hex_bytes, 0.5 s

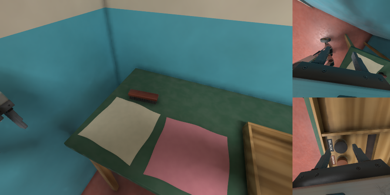R 514 378 -2, -1 100 1, 27 -1 96, 69. L -368 319 181, 0 100 0, 26 -1 97, 69. Base. Camera 476, 0 69 72, 100 0 0

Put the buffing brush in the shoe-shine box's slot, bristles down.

CFDA887C27FD8AD8016008008008008008008005F4800800800
